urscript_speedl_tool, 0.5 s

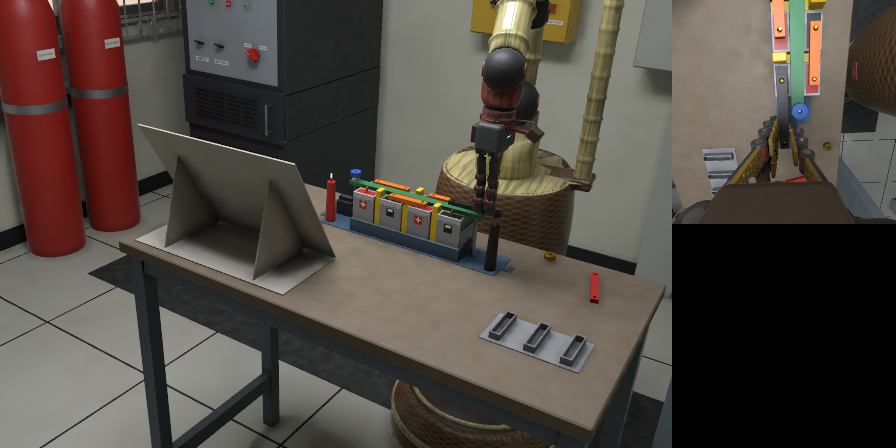R 328 562 1329, 0 100 0, 56 0 83, 15. Base. Camera 713, 1 42 91, 100 -2 0

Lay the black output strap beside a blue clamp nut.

speedl(in_tool([-0.001, -0.001, 0.013, 0.00, 0.00, 0.00]), a=5)
rq_move(255)
set_base([0.000, 0.000, 0.000])
